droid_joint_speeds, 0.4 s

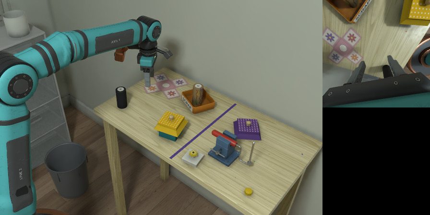R joints -16 8 92 0 79 -120, 717 191 135, 1 0 -100, -69 -72 0, 64. Camera 120 -799 902, 43 65 -62, 83 -56 -1

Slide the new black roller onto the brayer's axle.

[-0.25, -0.21, 0.29, 0.00, -0.07, 0.25, 0.42]
